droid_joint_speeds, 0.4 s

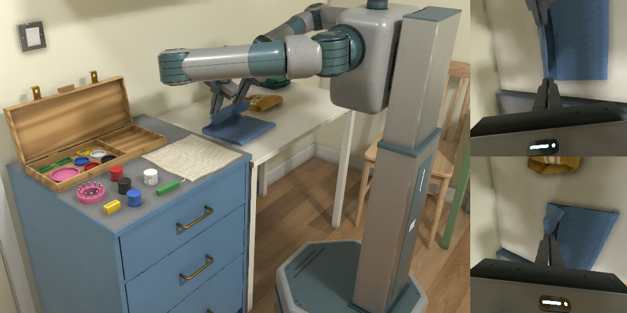R joints 86 26 -102 113 -122 70 1, 609 -27 861, 36 15 -92, -93 -2 -37, 4. L joints 83 38 -99 119 57 -72 0, 601 124 862, 36 -13 -92, -93 -8 -36, 4. Torso joints 694. Base. Camera -524 1395 1548, 55 -69 -46, -78 -63 1

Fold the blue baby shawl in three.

[-0.14, 0.00, -0.13, 0.37, -0.57, 0.23, 0.46, 1.00, -0.18, 0.02, -0.10, 0.37, -0.60, -0.21, 0.42, 1.00, 0.001, 0.000, 0.000, 0.000]
